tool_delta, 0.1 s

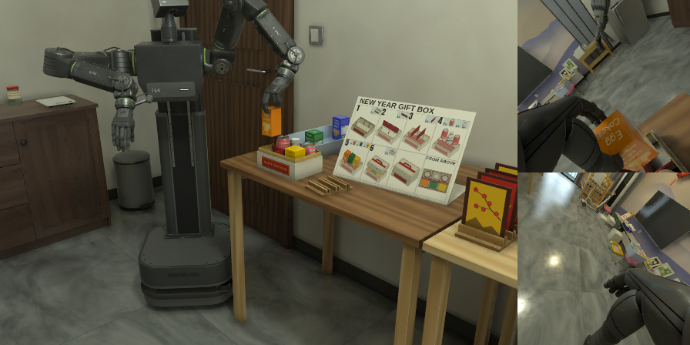R -440 461 1542, 0 100 0, 4 0 -100, 81, tips 13 -10 103, 18 89 104, 3 90 105, -11 90 102, -24 88 86. L 44 399 1737, 0 100 0, 73 -1 68, 47, tips 12 -9 104, 20 -68 105, 6 -69 105, -8 -35 47, -18 -35 43. Base. Camera 1386, -1 35 94, 100 2 0

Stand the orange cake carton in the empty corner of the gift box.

R500500500 L499496509501500504486t500489499i499505500m500505499r500500500l501501501
